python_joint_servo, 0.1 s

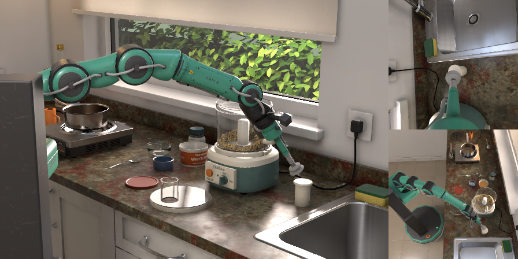R joints 72 74 -9 48 0 33 -114, 298 -729 104, 17 -53 -83, -63 59 -51, 0. Torso joints 812. Camera -1426 -487 678, 97 3 -26, 3 -100 0
arm.servo_j([1.254, 1.289, -0.150, 0.833, -0.005, 0.577, -1.993])
arm.gripper.move(0.000)
torso.move(0.812)

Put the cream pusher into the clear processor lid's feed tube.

arm.servo_j([1.257, 1.440, -0.188, 0.638, -0.001, 0.655, -1.998])
